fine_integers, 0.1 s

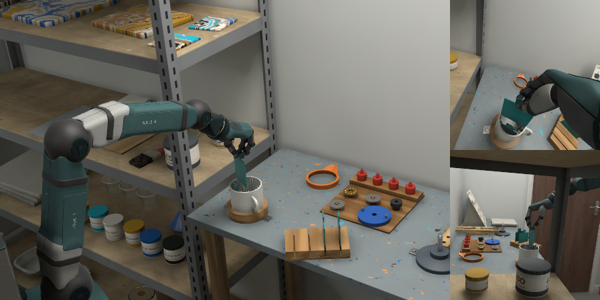R 609 186 190, 11 31 -94, 99 -9 8, 0, tips 16 40 124, 24 53 125, 7 53 125. Base. Camera -123 -1326 1074, 37 81 -46, 88 -46 -10
60927,18553,18975,-21684,-19973,-4400,0,1563,4035,12405,2395,5343,12500,657,5258,12509,0,0,0

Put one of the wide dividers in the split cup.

60969,18495,18213,-21687,-20021,-4341,0,1640,5273,11908,2289,4908,12280,624,4643,12211,0,0,0
